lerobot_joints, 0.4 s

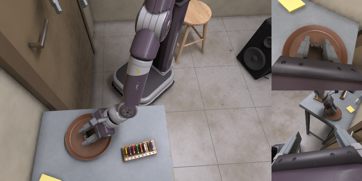R joints 3 11 65 92 92 53 -6, 386 -29 284, 19 79 -58, 96 -2 29, 94. L joints 23 96 33 17 -74 -36 -139, 642 295 37, 77 -29 -57, -36 -93 -2, 39. Torso joints 887. Camera 618 548 751, -31 -33 -89, -72 69 0
{"right_j1.pos": 3.5, "right_j2.pos": 10.7, "right_j3.pos": 64.9, "right_j4.pos": 92.4, "right_j5.pos": 91.5, "right_j6.pos": 53.3, "right_j7.pos": -6.1, "right_grip.pos": 100, "left_j1.pos": 22.6, "left_j2.pos": 96.0, "left_j3.pos": 32.6, "left_j4.pos": 16.5, "left_j5.pos": -73.6, "left_j6.pos": -35.9, "left_j7.pos": -139.3, "left_grip.pos": 41, "t1.pos": 886.8}

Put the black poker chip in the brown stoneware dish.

{"right_j1.pos": 3.5, "right_j2.pos": 11.0, "right_j3.pos": 64.4, "right_j4.pos": 92.6, "right_j5.pos": 91.5, "right_j6.pos": 53.3, "right_j7.pos": -6.1, "right_grip.pos": 100, "left_j1.pos": 22.9, "left_j2.pos": 98.0, "left_j3.pos": 30.9, "left_j4.pos": 16.8, "left_j5.pos": -73.5, "left_j6.pos": -36.1, "left_j7.pos": -139.6, "left_grip.pos": 37, "t1.pos": 886.2}
